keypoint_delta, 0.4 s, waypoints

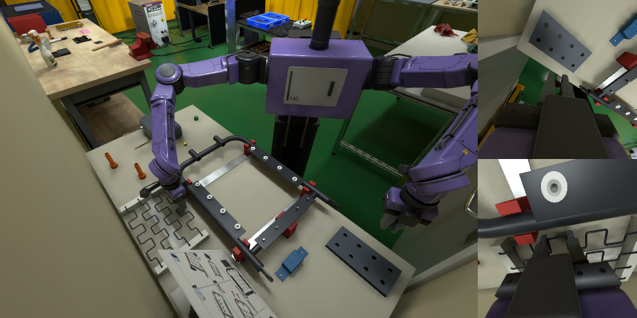R -238 717 455, 0 100 0, 66 0 -75, 38. L 396 568 286, 0 100 0, -92 0 40, 15. Base. Camera 750, -1 73 69, 100 2 0

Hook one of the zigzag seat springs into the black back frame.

R500471500526500471475500527 L500500500514500494487500506 B500500500
